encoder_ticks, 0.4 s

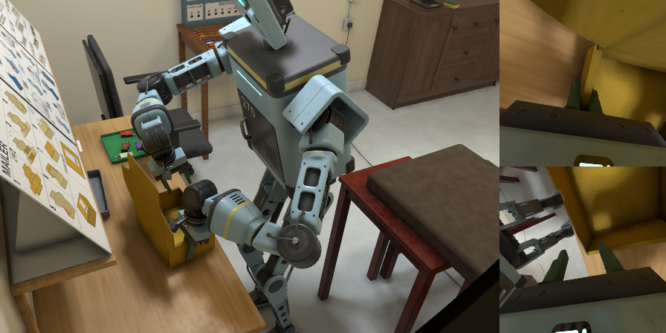R joints 83 12 -81 94 86 -101 -7, 358 -3 927, -30 -5 -95, 95 -3 -30, 57. L joints 56 46 -66 118 -137 90 -107, 407 212 848, 23 4 -97, 16 -99 0, 9. Torso joints 488. Base. Camera 685 1110 1883, -37 -71 -61, -90 43 5
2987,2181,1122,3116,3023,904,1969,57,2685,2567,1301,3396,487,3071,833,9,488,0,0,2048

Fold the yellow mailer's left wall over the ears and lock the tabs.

2987,2180,1122,3116,3023,904,1969,57,2647,2587,1260,3462,292,3037,901,8,488,0,0,2048
